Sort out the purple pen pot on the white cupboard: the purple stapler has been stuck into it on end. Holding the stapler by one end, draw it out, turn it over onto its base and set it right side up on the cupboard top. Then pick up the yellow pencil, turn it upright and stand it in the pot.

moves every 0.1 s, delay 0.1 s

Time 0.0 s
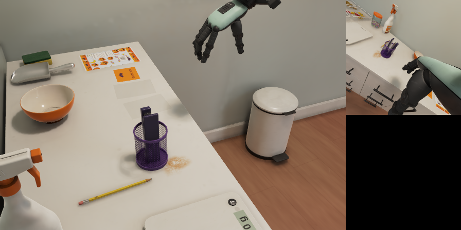C537 R538604457500600500407500464096t515488623i526605624m505606625r484606622l460602603e604537419

hold
B499499502
B497496507
B494491514
B490487521
B487483527
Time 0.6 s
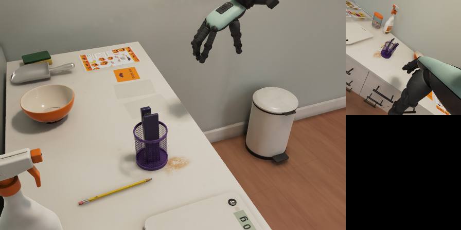C537 R536604457500600500407500462096t515488623i526605624m505606625r484606622l460602603e603537420

B484478534
B482474540
B480471546
B477467552
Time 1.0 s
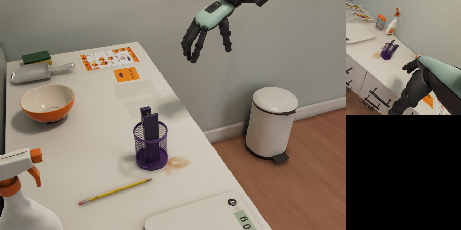C537 R529604458500600500412500453096t515488623i526605624m505606625r484606622l460602603e599537428

B475463558
B473460562
B471457566
B470455570
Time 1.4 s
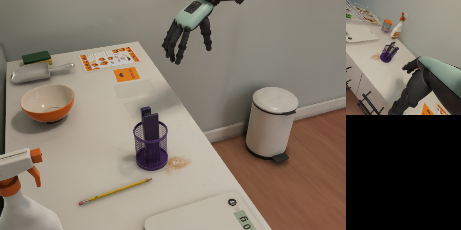C537 R516604458500600500421500439096t515488623i526605624m505606625r484606622l460602603e590537441

B468452574
B467450578
B466448580
B466447581
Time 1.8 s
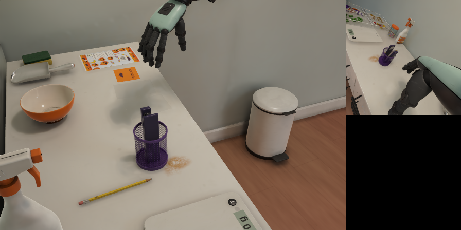C537 R498604454500600500439500421096t515488623i526605624m505606625r484606622l460602603e572537458

B465446582
B465446583
B465446583
B465446583
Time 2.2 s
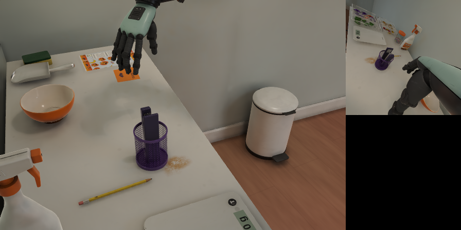C537 R483604447500600500458500409096t515488623i526605624m505606625r484606622l460602603e557537466

B465447582
B466448580
B467449578
B468451576
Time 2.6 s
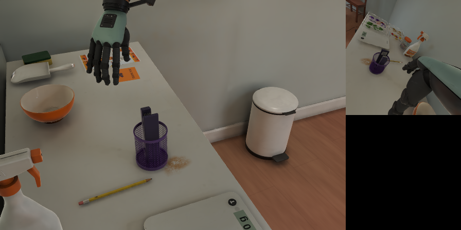C537 R469604435500600500482500402096t515488623i526605624m505606625r484606622l460602603e536537472

B469454572
B471456569
B473459564
B474462559
